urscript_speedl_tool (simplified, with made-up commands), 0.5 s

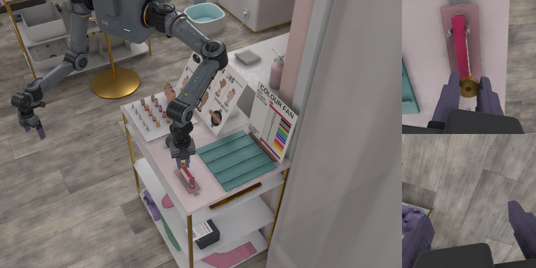R -838 1400 1386, 0 100 0, -86 0 51, 94. L -76 1227 1032, -1 100 0, -97 0 -24, 24. Base. Camera 2097, 0 71 70, 100 0 0

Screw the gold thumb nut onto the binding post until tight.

right: speedl(in_tool([0.000, 0.000, 0.000, 0.00, 0.00, 0.00]), a=5)
right: rq_move(0)
left: speedl(in_tool([-0.041, -0.002, 0.004, 0.00, 0.00, 0.00]), a=5)
left: rq_move(255)
set_base([0.000, 0.000, 0.000])
